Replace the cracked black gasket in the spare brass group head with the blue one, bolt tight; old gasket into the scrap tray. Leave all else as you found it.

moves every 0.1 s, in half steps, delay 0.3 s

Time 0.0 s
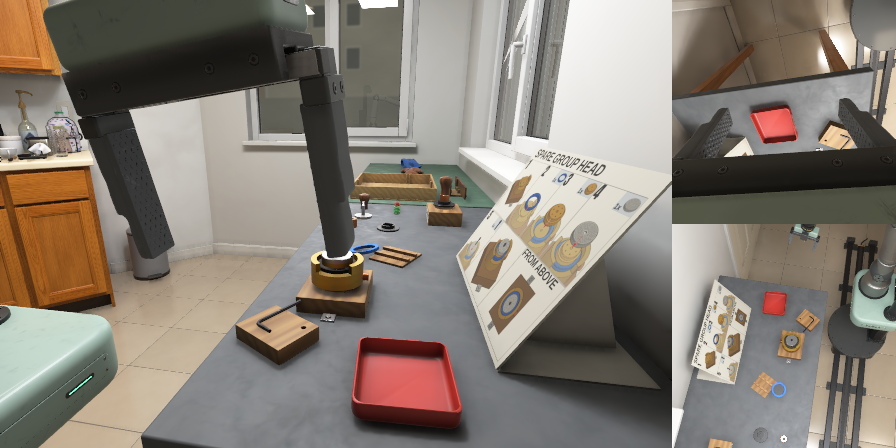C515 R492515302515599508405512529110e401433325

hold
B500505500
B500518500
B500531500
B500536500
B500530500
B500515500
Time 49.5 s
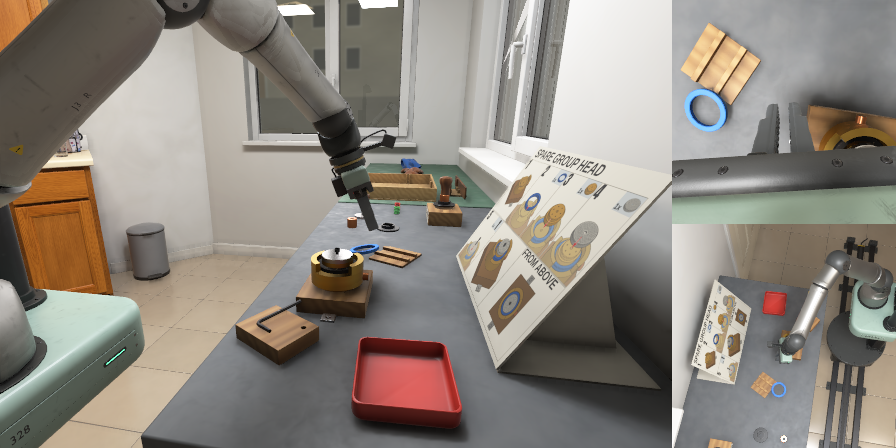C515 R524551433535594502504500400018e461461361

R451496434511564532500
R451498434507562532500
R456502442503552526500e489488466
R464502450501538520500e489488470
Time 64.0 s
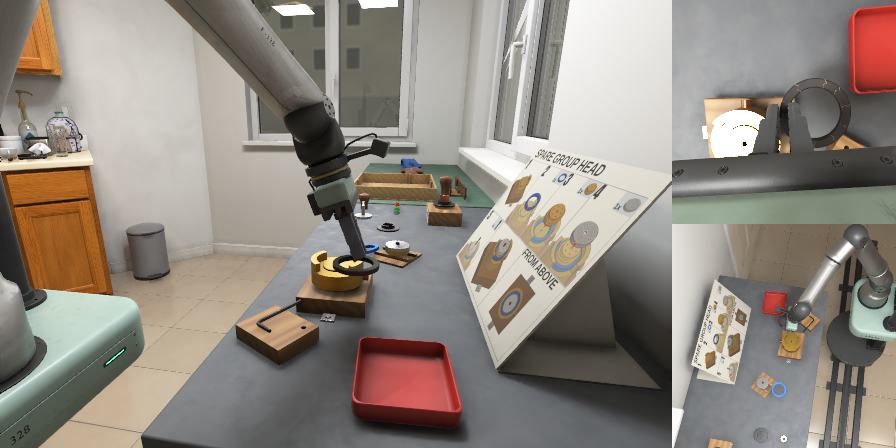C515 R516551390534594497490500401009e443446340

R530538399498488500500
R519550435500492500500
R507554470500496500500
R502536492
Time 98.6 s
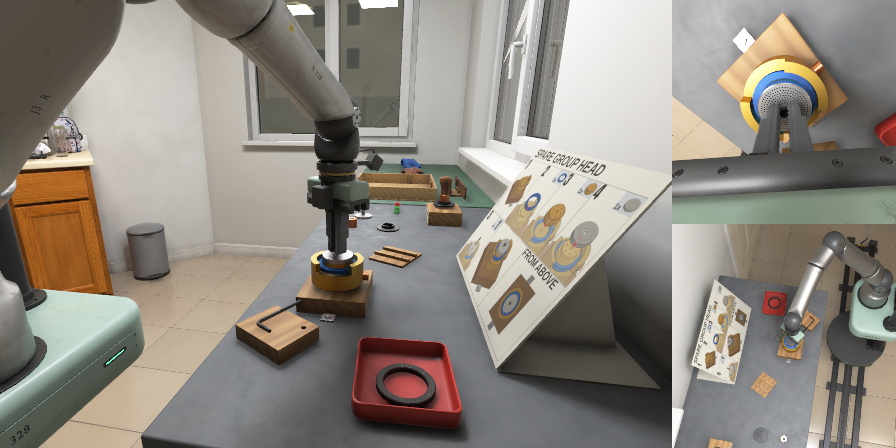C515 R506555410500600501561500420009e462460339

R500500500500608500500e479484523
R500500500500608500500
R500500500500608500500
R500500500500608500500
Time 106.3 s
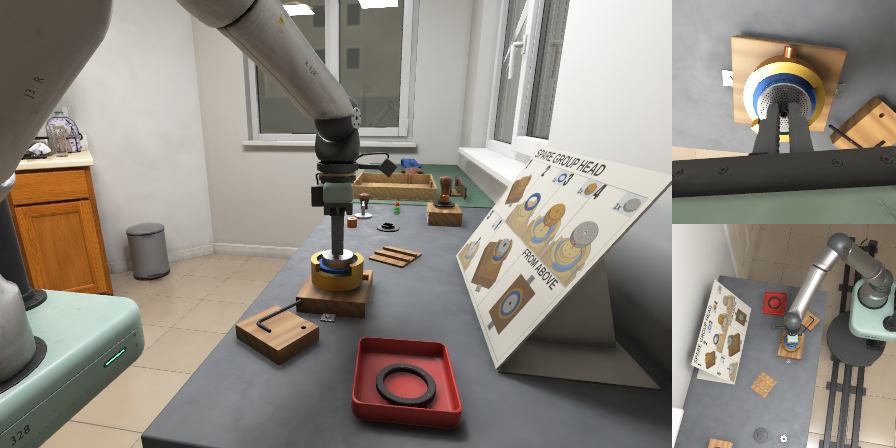C515 R506556410500600501492501400009e458457344

R500500500500608500500
R500500500500608500500
R500500500500608500500e481490523
R500500500498608500500
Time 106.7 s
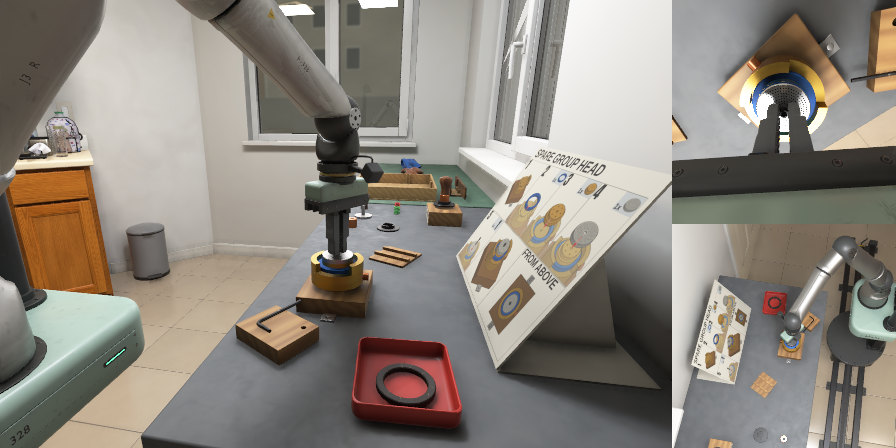C515 R506556409500600500421500439009e453453350

R500500500498608500500
R500498500500584500500
R500498500500538498500
hold
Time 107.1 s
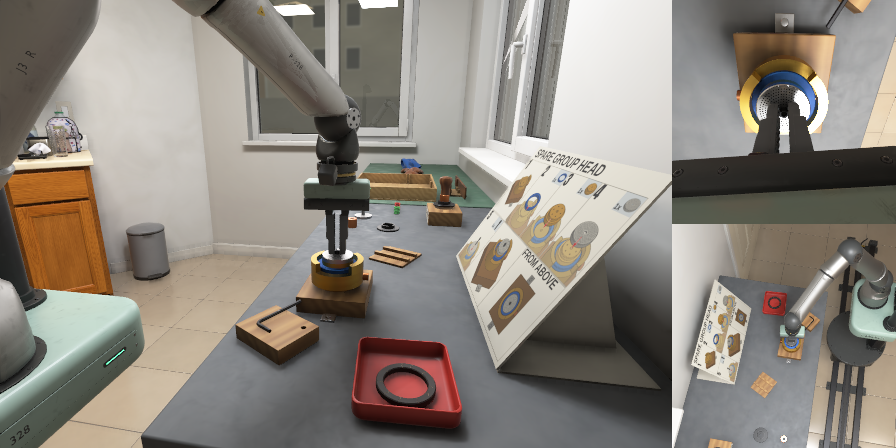C515 R506556409500600500402500518009e449451356

R500498500500500500500
hold
hold
hold
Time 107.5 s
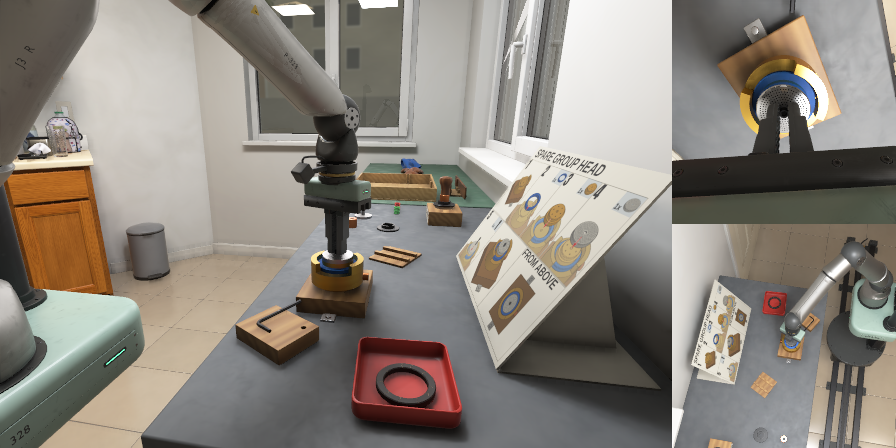C515 R506556409500600500415500553009e447450359

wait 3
R500496500500500500510
hold
R500498500
hold
R500502500500476500500e509504488
R500500500500430500500
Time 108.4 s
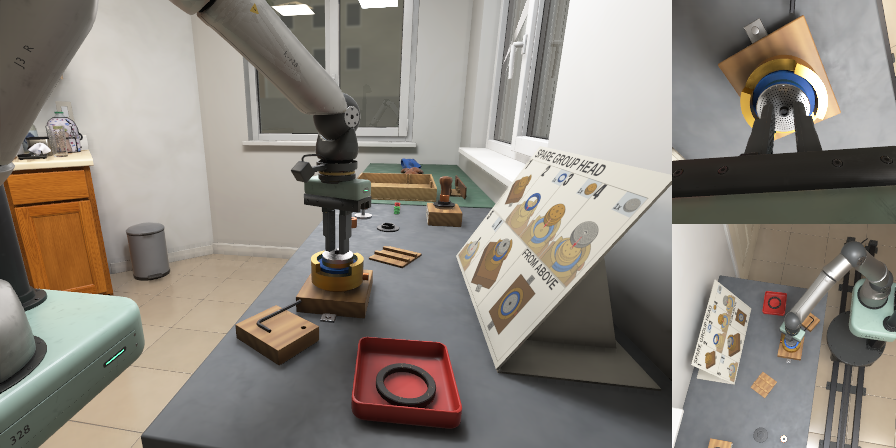C515 R506555409500600500415500553019e447450359

R500500498500402500500
R500500500500394500500
R500500500500392500500e521510473
R500500500500390500500
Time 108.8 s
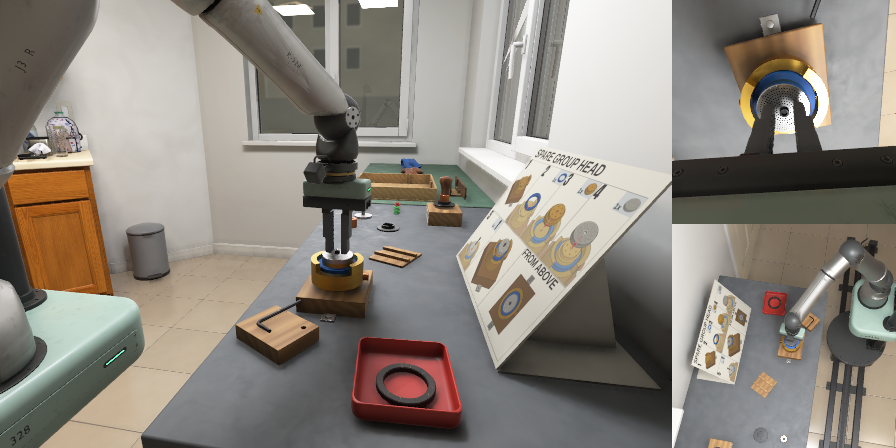C515 R506555409500600500402500521019e448450357

R500500498500392500500
R500500500500392500500e523514471
R500502500500392500500
R500502500500392500500
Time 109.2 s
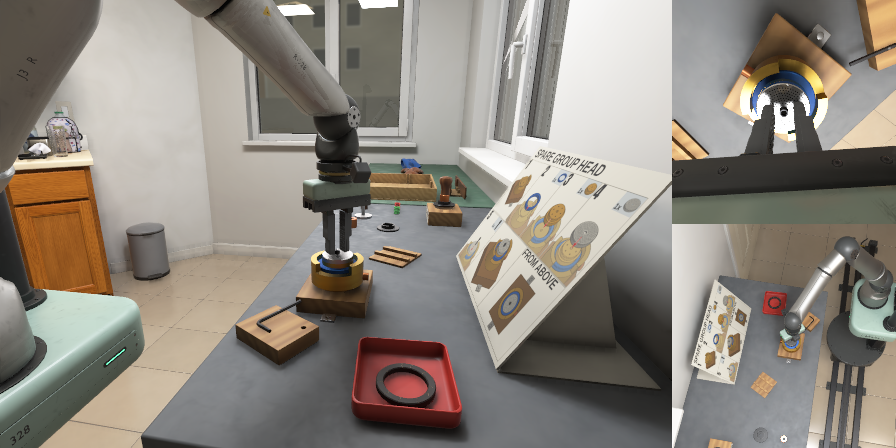C515 R506555409500600500419500441019e452452351

R498500500500392500500e525520471
R500500500500392500500
R502500500500392500500
R500500502498392500500e527528473
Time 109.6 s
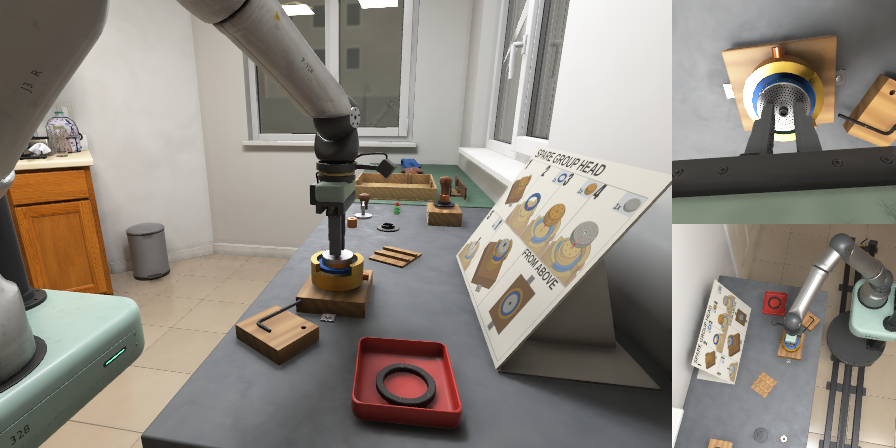C515 R506555410501600500489500401019e457455345

R500500500500392500500
R500502498500392502500
R500500500500392500500e527532473
R500500502500392500500
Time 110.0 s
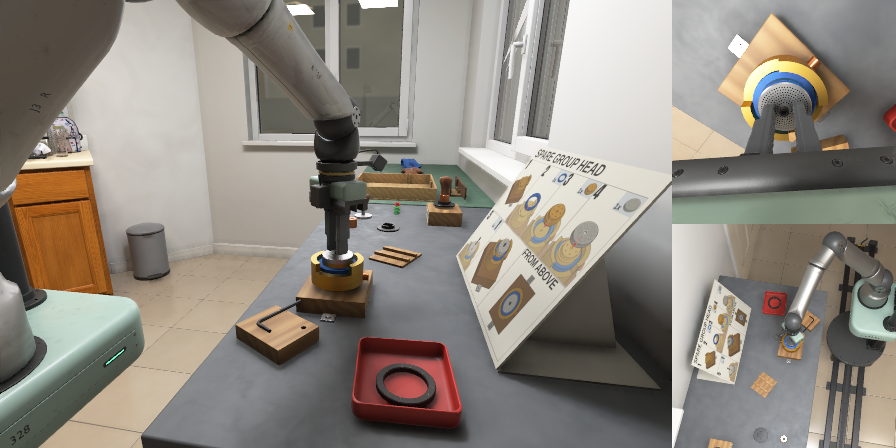C515 R506555410500600500567500425019e463461339

R500500500500392500500
R500502500500392500500e525536477
R500502498500392500500
R500500500500392500500e525538479
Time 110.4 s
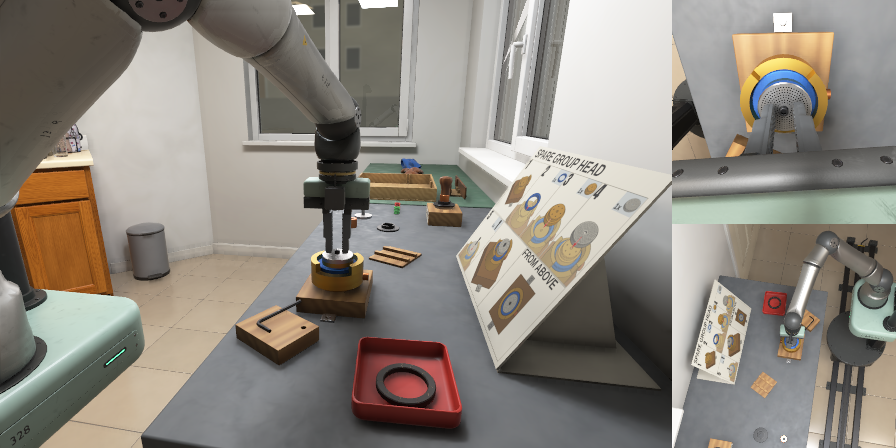C515 R506555409500600500600500499019e468468332

R498500502500392500500
R500502500500392500500
R500500500500392500500e519538485
R500500500500392500500
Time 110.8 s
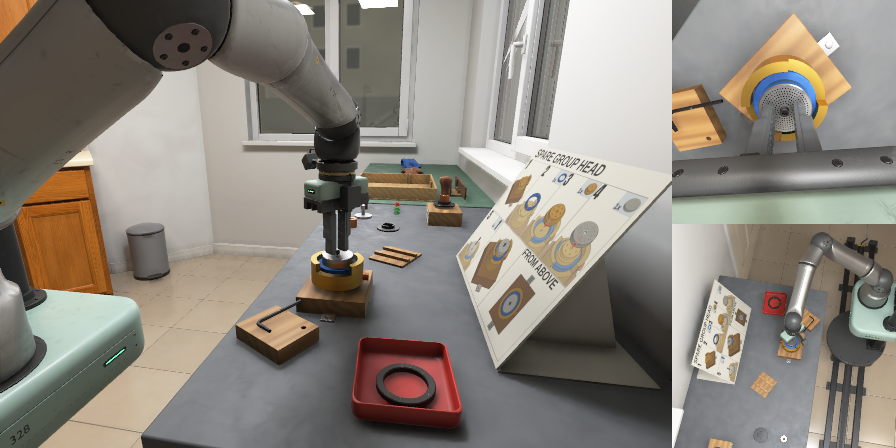C515 R506555410500600500567500574019e474476328

R500502500500392500500e519540487
R500500500500392500500
R502500498500418500500
R500500500500462500500
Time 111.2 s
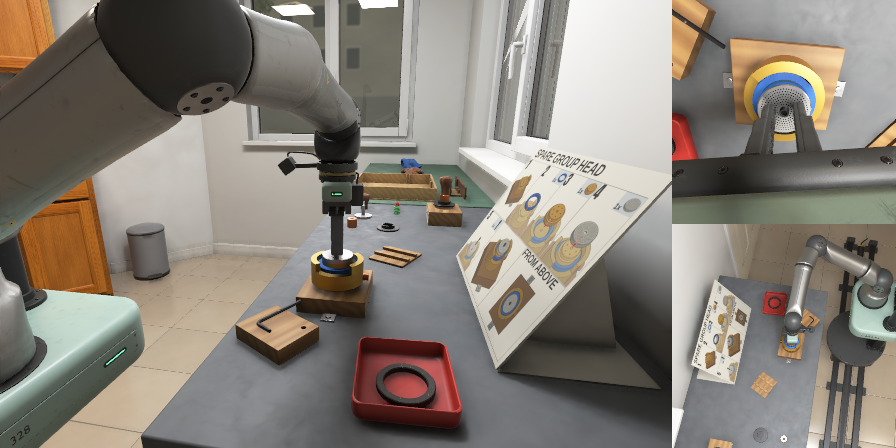C515 R506555409500600500491500600019e478484325

R500500500500490500500
hold
hold
hold
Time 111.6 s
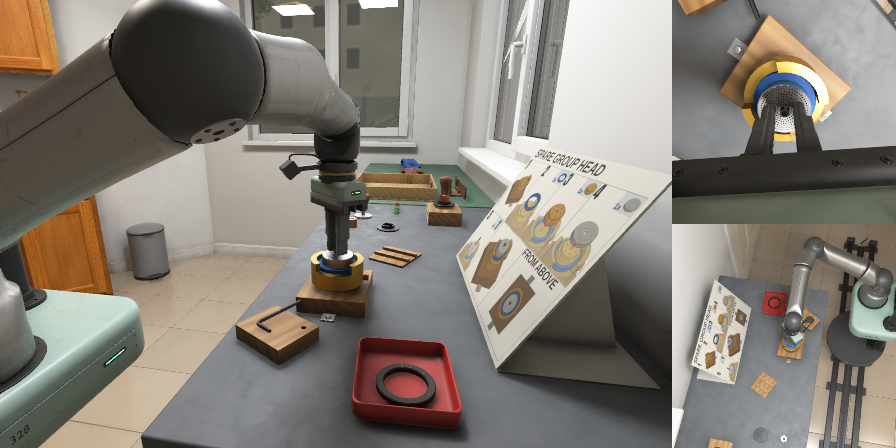C515 R506555409500600500445500584019e480489323

hold
R500502500
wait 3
R500500500500500500481
hold
hold
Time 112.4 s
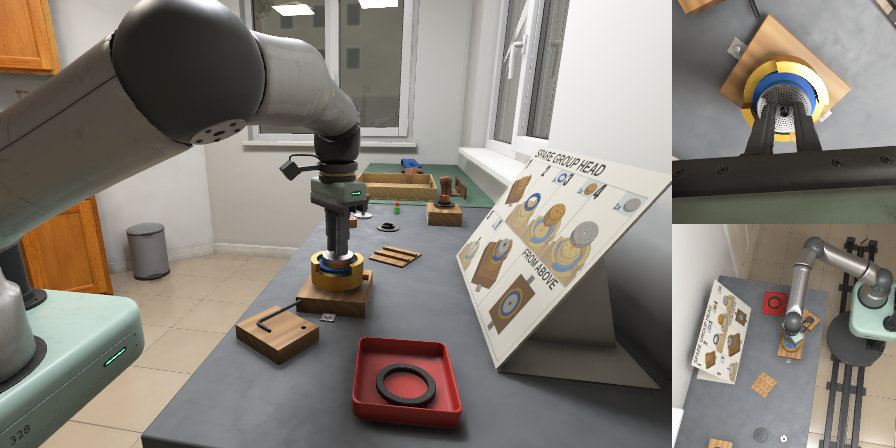C515 R506556409500600500445500584019e480489323

hold
R500500500500526500500
R500500500500570500500e492482504
R500500500500598500500
R500500500500606500500e485468511
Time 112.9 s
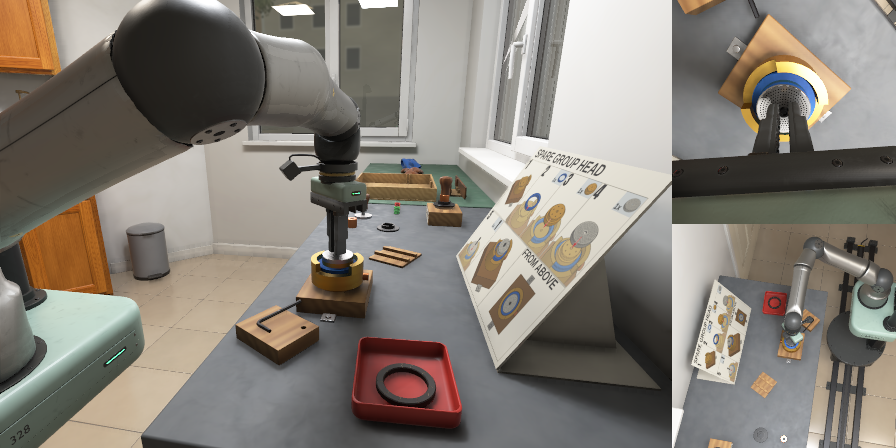C515 R506556409500600500445500584009e480489323

R500500500500608500500
R500500500500610500500e481464513
R500500500498610500500
R500500500498608500500e479464517
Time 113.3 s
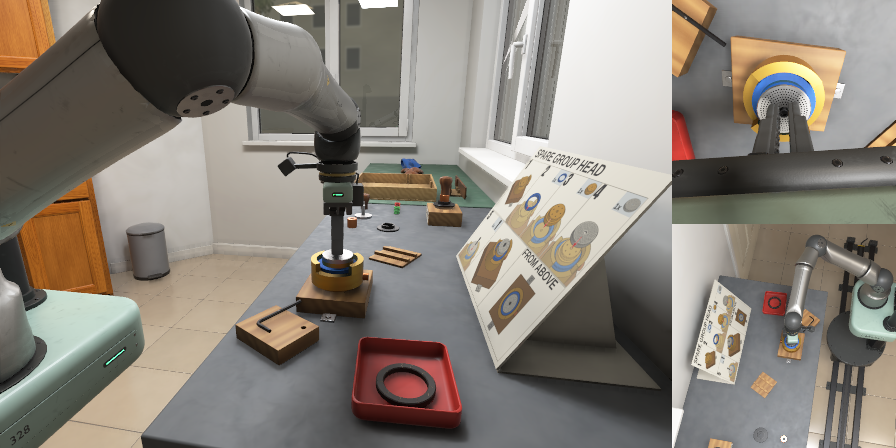C515 R506556410500600500508500600009e478483324

R500500500500608500500
R500500500500608500500
R500500500498608500500e477466521
R500500500498608500500
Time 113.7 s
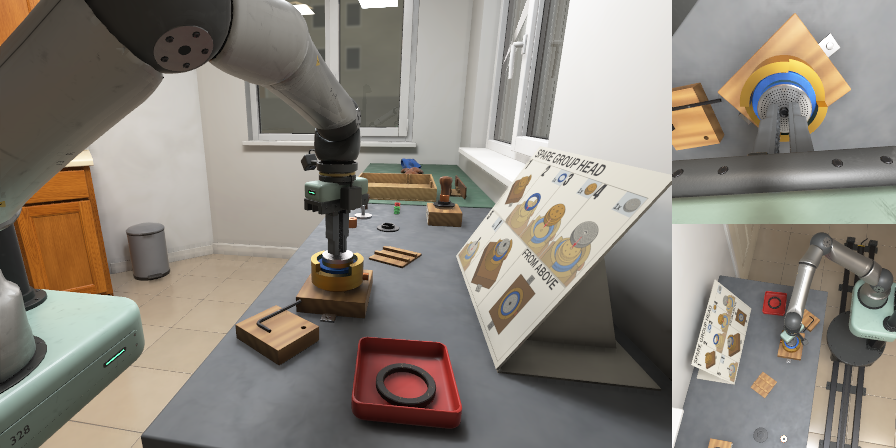C515 R506556410500600500580500560009e473475328

R500500500500608500500
R500500500500608500500e475470523
R500500500500608500500
R500500500500608500500
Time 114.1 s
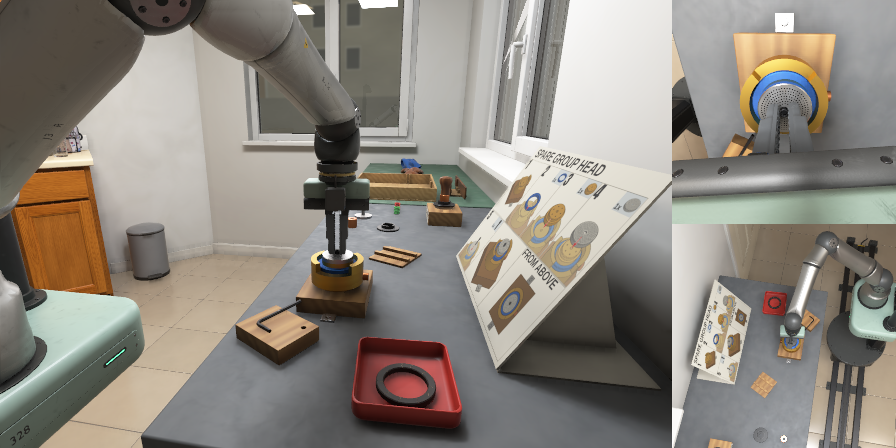C515 R506556410500600500598500481009e468467333

R500500500500608500500e477474527
R500500500500608500500
R500500500498608500500
R500500500498608500500e477482529
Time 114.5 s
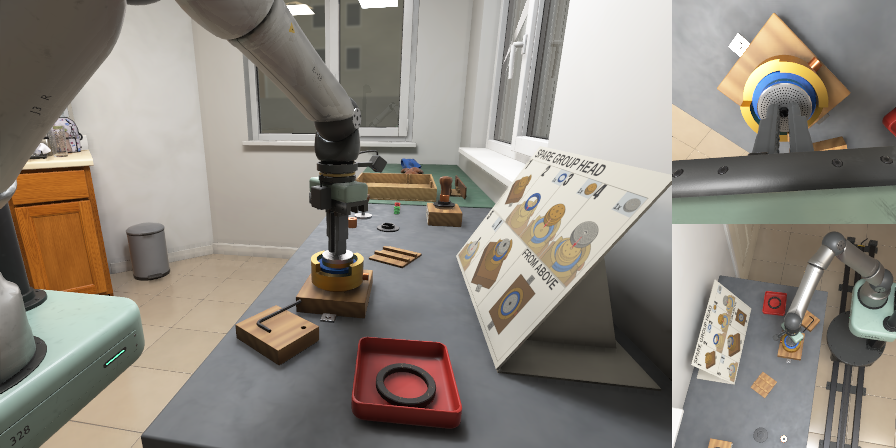C515 R506556410500600500552500415009e462460339

R500500500500608500500
R500500500500608500500
R500500500500608500500
R500500500500608500500e481488523
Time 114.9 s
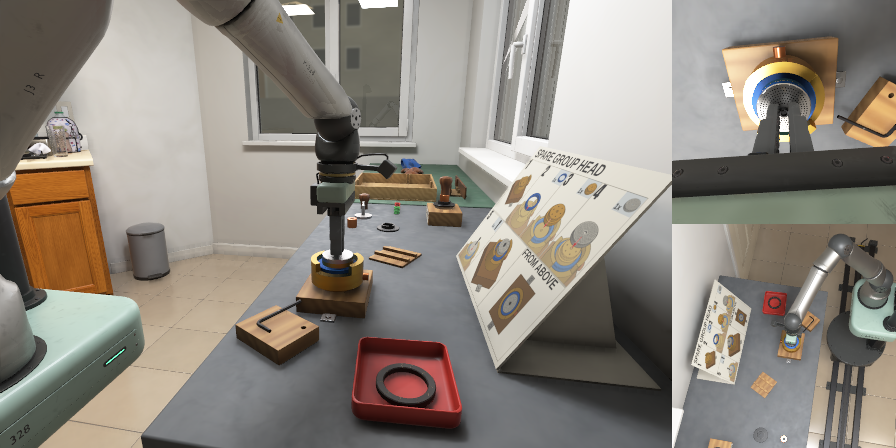C515 R506556410500600500472500404009e457456346

R500500500500608500500
R500500500498608500500
R500500500498608500500
R500500500500608500500e483492521
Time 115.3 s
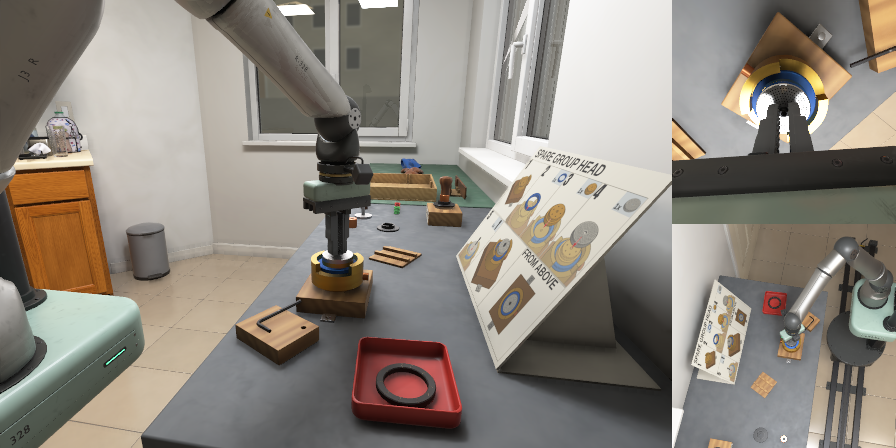C515 R506556409500600500410500457009e452453352

R500500500500584498500
R500500500500538498500
R500500500500508500500
hold
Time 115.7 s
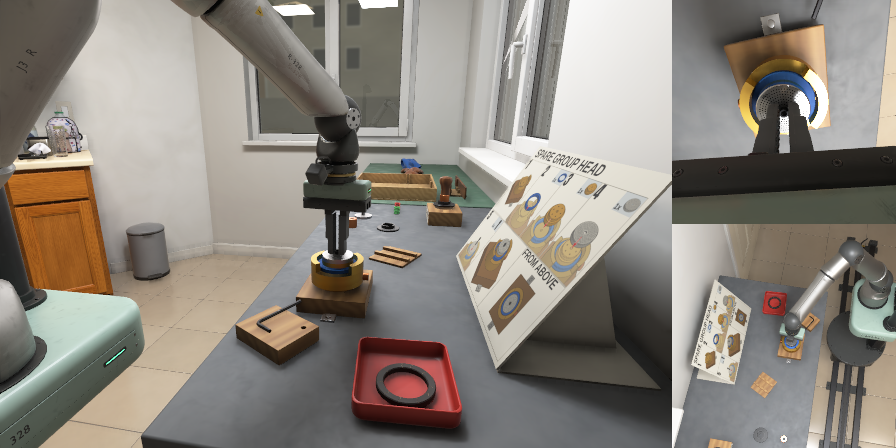C515 R506556409500600500408499538009e448451357

hold
R500500500500500500510
hold
hold
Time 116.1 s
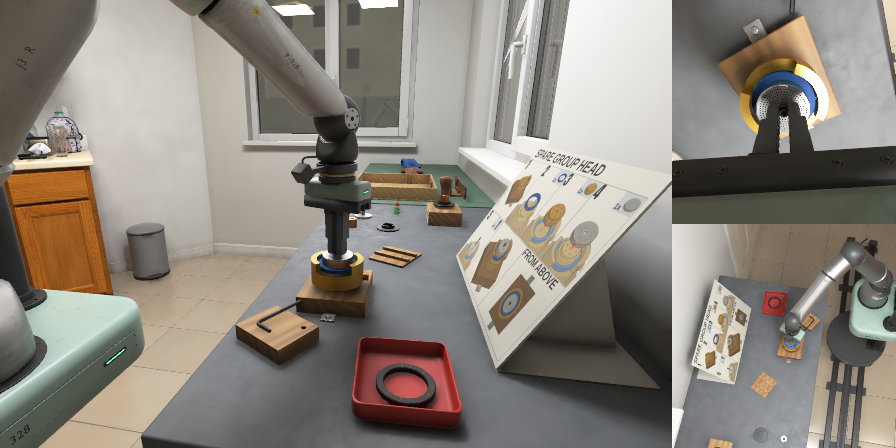C515 R506556409500600500415500553009e448450359

hold
R500500500500474500500
R500500500500430500500
R500500500500402500500e519508475
R500500498500392500500
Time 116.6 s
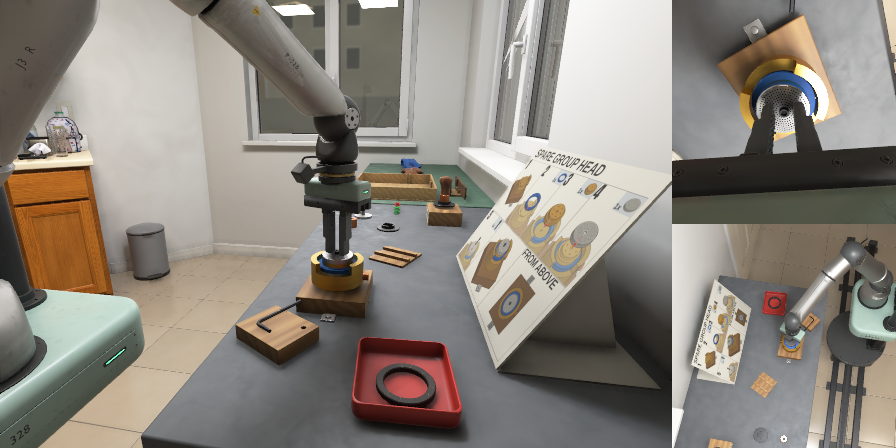C515 R506556410500600500416500553019e447450359

R500500498500392500500
R500500500500392500500
R500500500500392500500e523516471
R500500500500392500500
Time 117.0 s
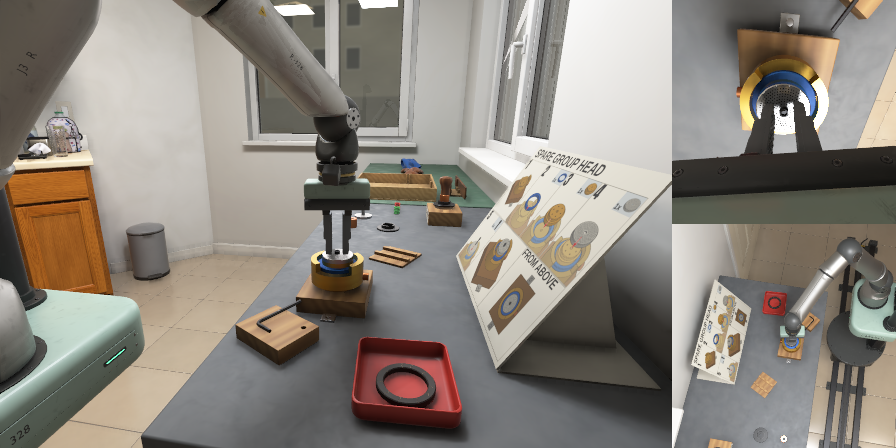C515 R506556409500600500401500490019e451451354

R500502500500392500500
R500500502500392500500
R500500500500392500500e527522469
R500500500500392500500
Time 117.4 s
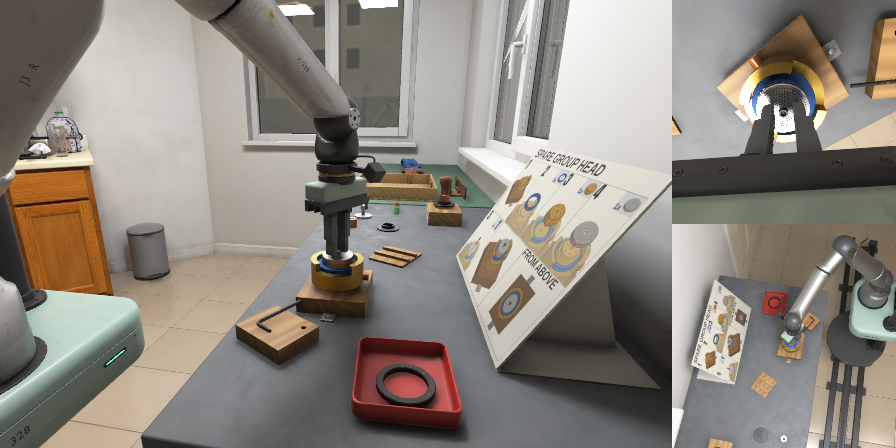C515 R506556409500600500441500419019e455454348

R500502500500392500500
R500500500500392500500e529526471
R500500500500392500500
R500502500500392500500
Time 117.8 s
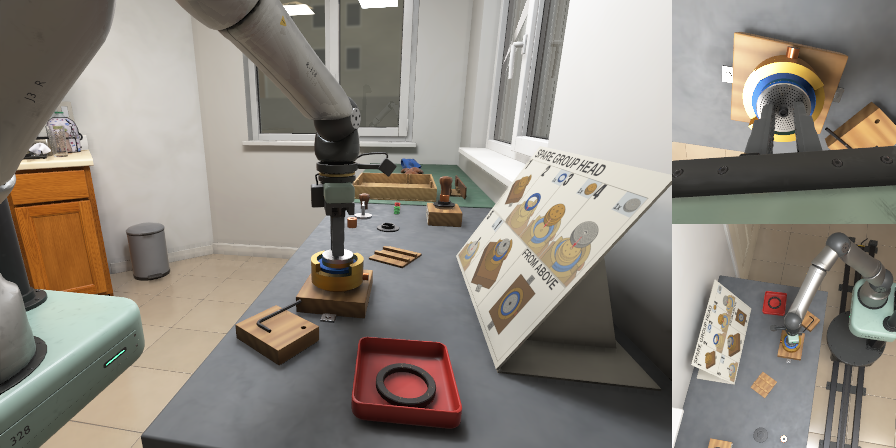C515 R506556409500600500520500402019e460458341

R498502500498392500500e527534475
R500500500500392500500
R502500500500392500500
R500500500500392500500e525536477
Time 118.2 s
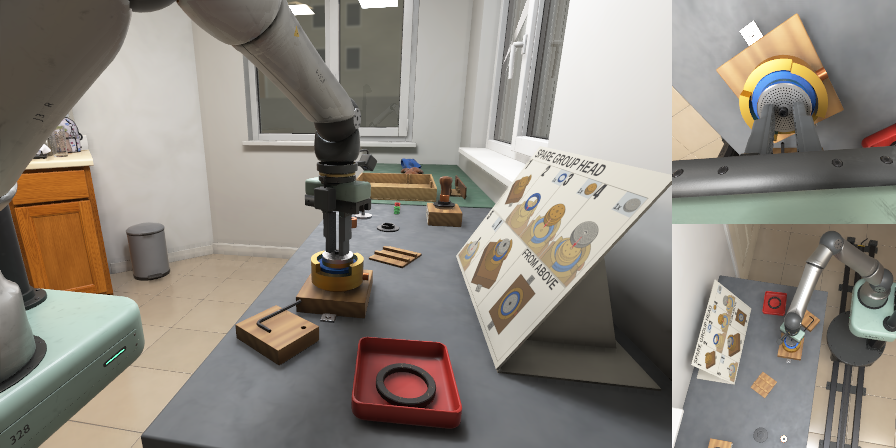C515 R506556409500600501580500441019e466464335

R500500500500392500500
R500500500500392500500e523538481
R498500500500392500500
R500502500500392500500e521538485
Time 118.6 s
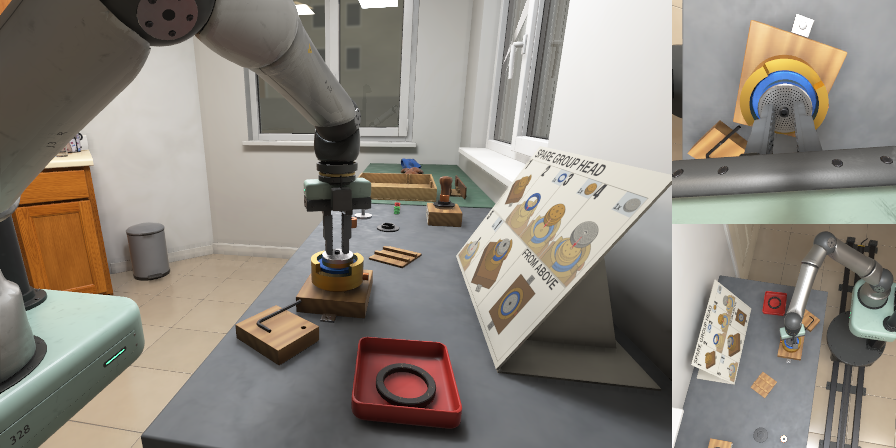C515 R506556409500600500595500530019e471472330

R500502502500392500500
R500502500500392500500e519538487
R500500498500390500500
R500500500500392500500e516536491
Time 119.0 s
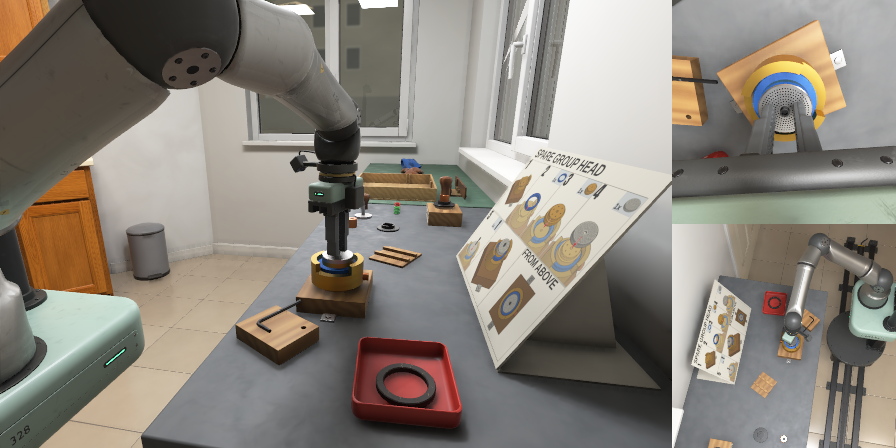C515 R506556409500600500542500591019e476480326

R500500502500418500500
R500500500500460500500
hold
hold
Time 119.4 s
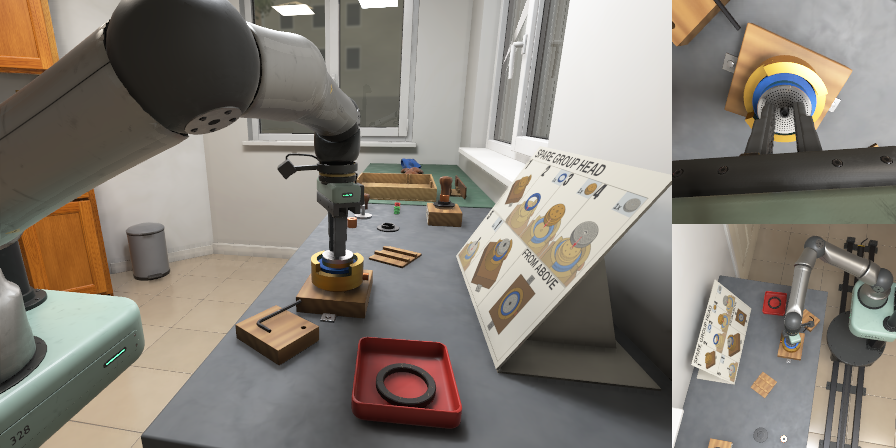C515 R506556409500600500470500595019e480488323

R500500500500502500481
hold
hold
hold
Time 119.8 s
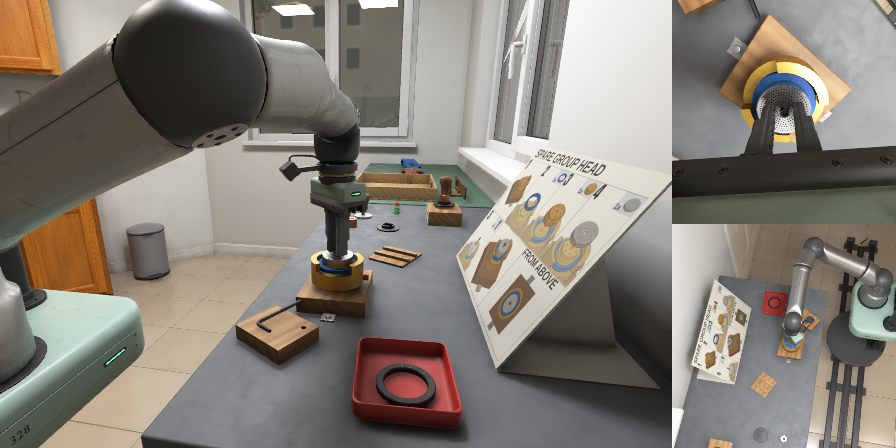C515 R506556409500600500445500584019e481490323

R500502500500508500500
R500502500500544500500
R500502500500584500500e490476506
R500502500500604500500
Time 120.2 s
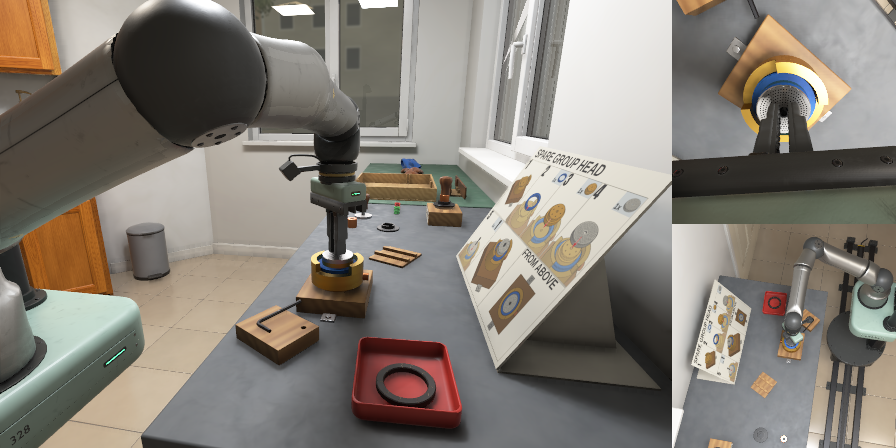C515 R506556409500600500446500584008e480490323

R500502500500606500500e486468509
R500502500500606500500
R500502498500606500500
R500502498498606500500e481466515
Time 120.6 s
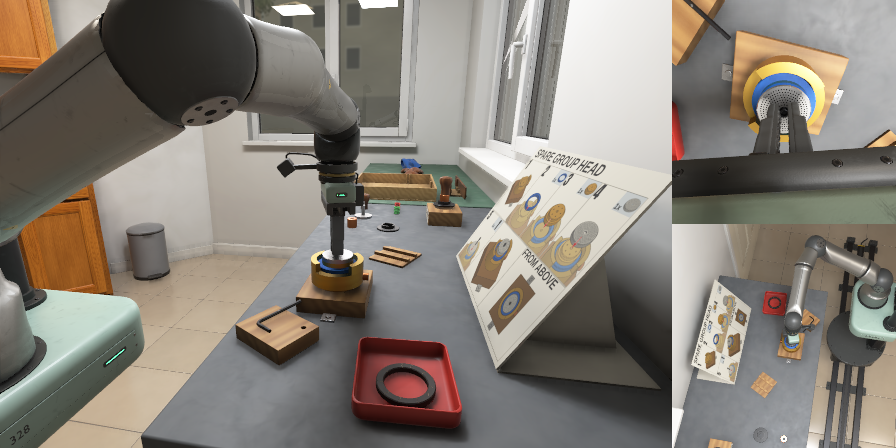C515 R506556409500600500497500600008e478484324

R500502498498606500500
R500502498498606502500
R500502498500606500500e479468521
R500502498500606500500
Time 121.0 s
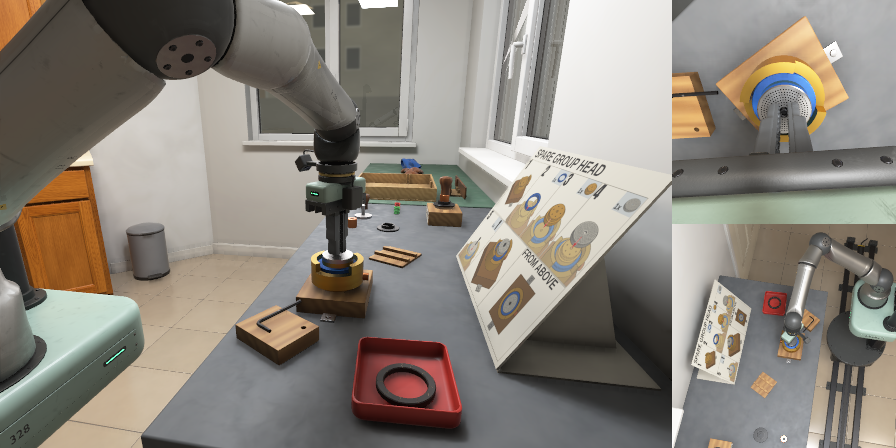C515 R506556410500600501563499577008e474477327

R500502498498606500500
R500502498498606502500e477470527
R500502498498606502500
R500502498498608500500e477472527
